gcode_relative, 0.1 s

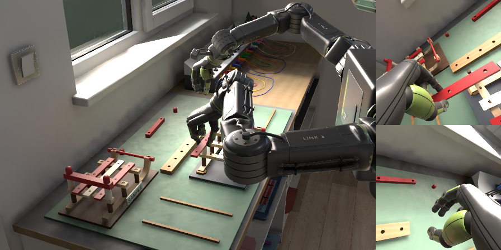R 513 -398 186, 0 0 -100, 65 -76 0, 27, tips 15 26 124, 24 68 125, 6 68 125, -10 40 66, -21 39 60. L 475 -65 163, -2 -3 -100, -97 25 1, 8, tips 15 -30 124, 16 -60 125, 7 -45 63, -10 -43 56, -22 -42 50. Base. Camera 367 988 763, 13 -88 -46, -99 -13 -2

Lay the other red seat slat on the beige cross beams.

T1 G91 G1 X0.0 Y0.0 Z0.0 A0.0 B0.0 C0.0 S27.0
T2 G91 G1 X-5.0 Y-21.0 Z6.5 A0.0 B0.0 C0.0 S0.0
